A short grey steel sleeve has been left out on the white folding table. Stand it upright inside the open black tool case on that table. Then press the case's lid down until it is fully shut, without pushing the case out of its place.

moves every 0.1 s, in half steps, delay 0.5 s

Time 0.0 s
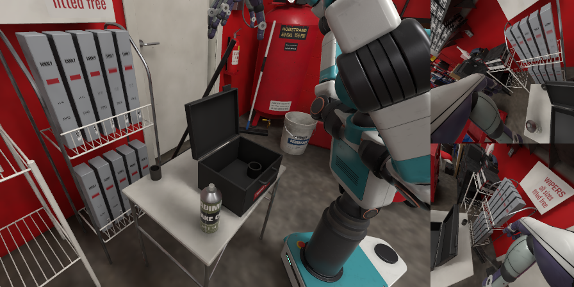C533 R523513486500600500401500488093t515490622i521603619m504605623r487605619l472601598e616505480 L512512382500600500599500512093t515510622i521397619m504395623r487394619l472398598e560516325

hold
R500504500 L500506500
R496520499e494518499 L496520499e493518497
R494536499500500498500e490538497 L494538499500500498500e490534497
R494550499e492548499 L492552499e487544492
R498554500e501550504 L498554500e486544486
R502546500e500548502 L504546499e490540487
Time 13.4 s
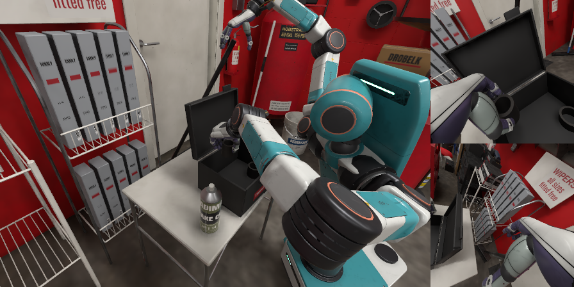C533 R523534486500600500401500488093t515490622i521603619m504605623r487605619l472601598e615528480 L520607411516596523569506427039t514483622i521428623m503430623r488435620l473434607e542562301

L502594500e479560505
L500574498
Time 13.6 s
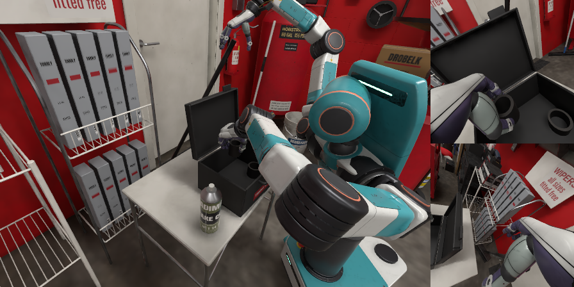C533 R523534486500600500401500488093t515490622i521603619m504605623r487605619l472601598e615528480 L527616417516596523568506427039t514483622i521428623m503430623r488435620l473434607e540563305

L500552498t503473493i500518497m501509498
L500534500t501490498i500506499m500503499
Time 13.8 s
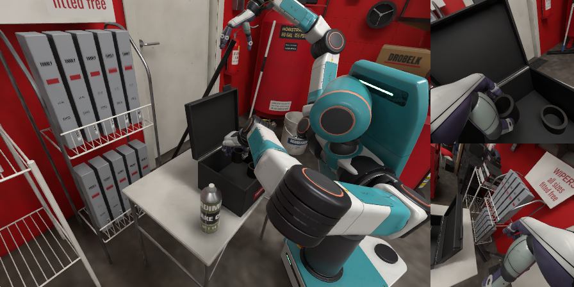C533 R523534486500600500401500488093t515490622i521603619m504605623r487605619l472601598e615528480 L528625418516596523568506427039t514483622i521428623m503430623r488435620l473434607e537569307

L502524500t500501500i499500500m500499500
L500512500i499499500r500499500l500499500
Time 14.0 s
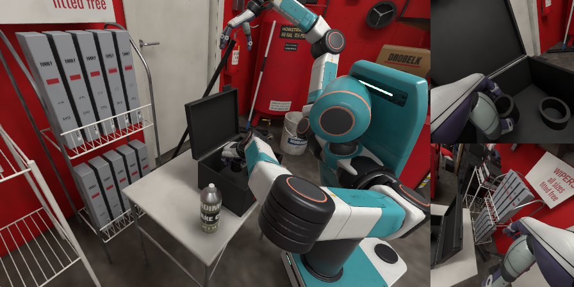C533 R523534486500600500401500488093t515490622i521603619m504605623r487605619l472601598e615528479 L528639418516596523568506427039t514483622i521428623m503430623r488435620l473434607e534576307

Lm500499500r500498500l500498500
Lt500501500i500499500r500498500
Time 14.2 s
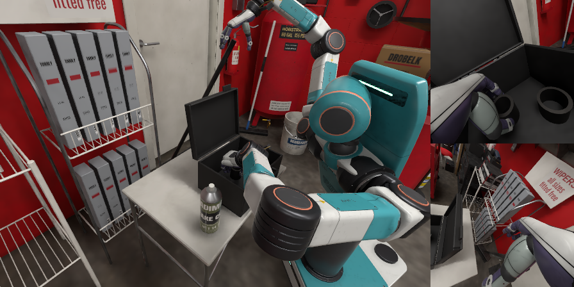C533 R523534486500600500401500488093t515490622i521603619m504605623r487605619l472601598e615528479 L528645417516596524568507427040t514483622i521428623m503429623r488435620l473434607e533580308

Lt500503500i500498500m500497500r500496500l500496500
Lt500504499i500494499m500493499r500492500l501494500
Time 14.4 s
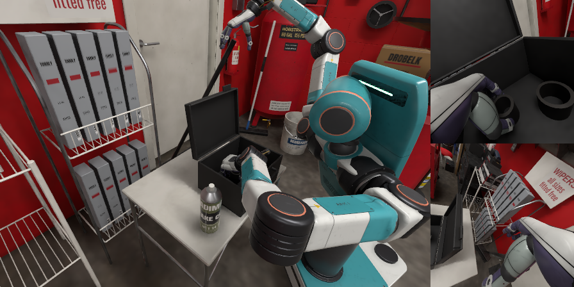C533 R523534486500600500401500488093t515490622i521603619m504605623r487605619l472601598e615528479 L528648418516596523568507427041t514484622i521427623m503429623r488435620l473434607e532583308

Lt501505500i500491500m500490500r500489500l500486499
Lt501505500i500490500m500489500r500487500l500487498
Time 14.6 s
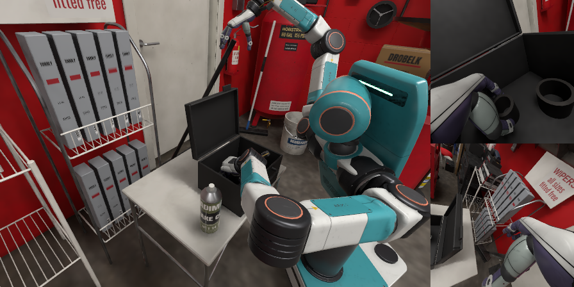C533 R523534486500600500401500488093t515490622i521603619m504605623r487605619l472601598e615528479 L528649418516596524568507427044t514485622i520426623m503428623r488434620l473432607e532584308

Lt501502500i500494500m501493500r500487500l499488498
Ll499493498
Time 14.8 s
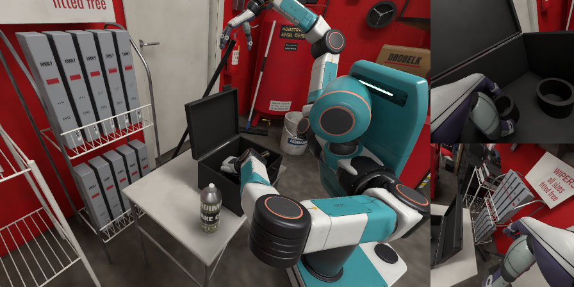C533 R523534486500600500401500488093t515490622i521603619m504605623r487605619l472601598e615528479 L528649418516596523568506427046t514486622i520425623m503427623r488433620l473431607e532584308

R502496500 L502496500
R504486501e503492504 L502486500500500502500e503512493
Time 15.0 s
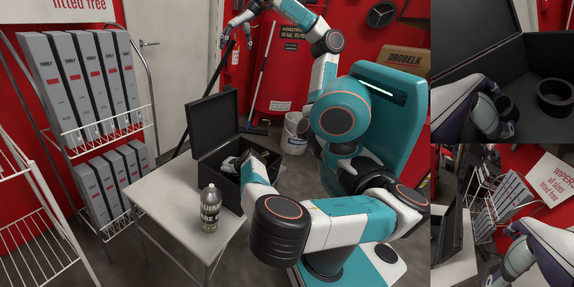C533 R523534486500600500401500488093t515490622i521603619m504605623r487605619l472601598e615528479 L528649418516596523568506427054t514489622i520420623m503421623r488426620l473425607e532584308

R506474501e507478503 L500474500e506518489
R508464499500500502500e508464501 L500466500e513510490
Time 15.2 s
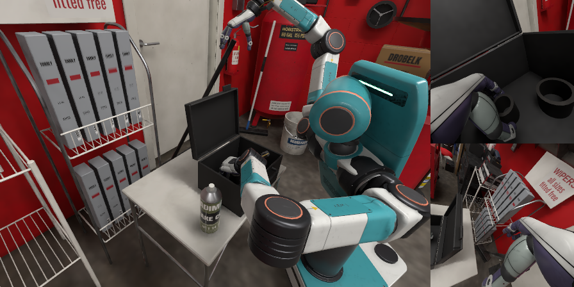C533 R523534486500600500401500488093t515490622i521603619m504605623r487605619l472601598e615528479 L528649418516596523568506427063t515492622i521414623m504414623r488416620l473415606e532584308

R506458499e506458499 L502458500e515498492
R504450499e500454498 L502448500e515492494
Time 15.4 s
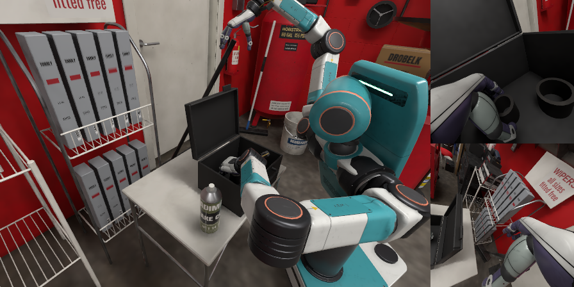C533 R523534486500600500401500488093t515490622i521603619m504605623r487605619l472601598e615528479 L528649418516596523568506427063t515492622i521414623m504414623r488414620l472413605e532584308

R502450500e500454498 L500450500e516488496
R500456500e502454500 L500458500e516482498
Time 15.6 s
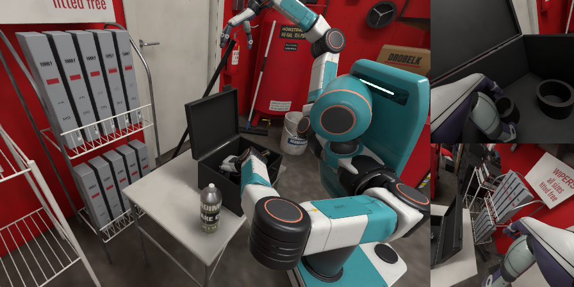C533 R524530487500600500401500488093t515490622i521603619m504605623r487605619l472601598e615526480 L528645418515596524568507427063t515491622i521414623m504414623r488413620l472413605e533585307

R500456500e504454499 L502456500498500502500e516478500
R502456500e504454499 L500456500e516476500
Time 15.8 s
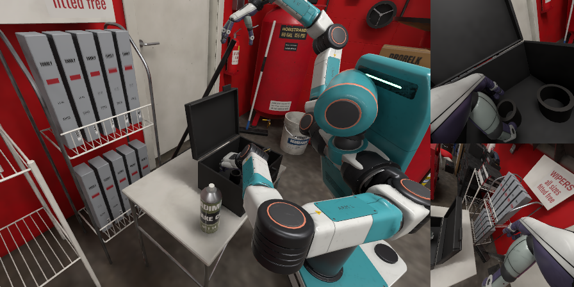C533 R524526487499600500401499488093t515490622i521603619m504605623r487605619l472601598e616521480 L528641418515596524568507427063t515491622i521414623m504414623r488413620l472413605e535585306

R502456500e504456499 L500456500500500500500e516476498
R500460500e504458501 L500460498e516476498
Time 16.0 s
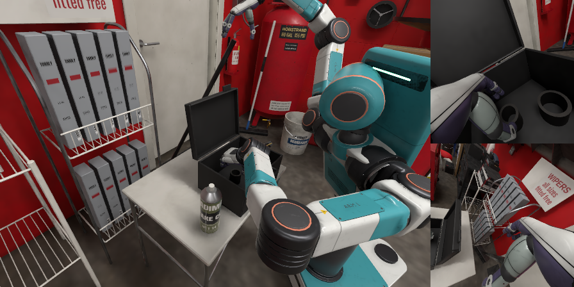C533 R524521486499600500401499488093t515490622i521603619m504605623r487605619l472601598e616516479 L528635418515596523568507427063t515491622i521414623m504414623r488413620l472413605e536584305

R500460500e504456501 L500460500e516474500
R500458500e504454499 L500458500e516474500
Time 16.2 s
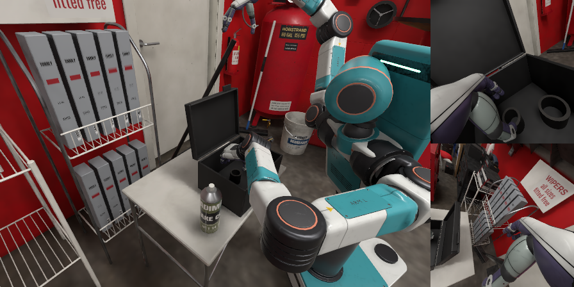C533 R524516487499600500401499488093t515490622i521603619m504605623r487605619l472601598e616511479 L528631418515596523567507427063t515491622i521414623m504414623r488413620l472413605e538581305

R500458500e502454500 L502458500e516474500
R500458500e502456500 L502458500e516474500
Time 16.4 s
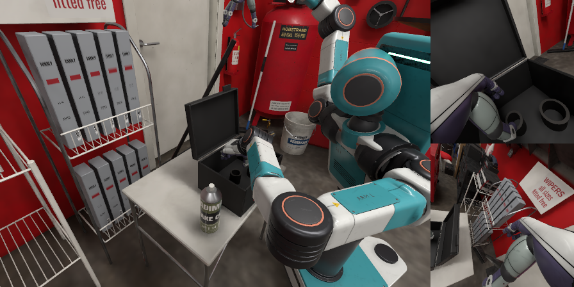C533 R525511487499600500401499488093t515490622i521603619m504605623r487605619l472601598e616506479 L528626418515596523567507426063t515491622i521414623m504414623r488413620l472413605e540578305

R500460500e502456500 L500460500e514476502
R500460500e500456500 L500460500e514476502
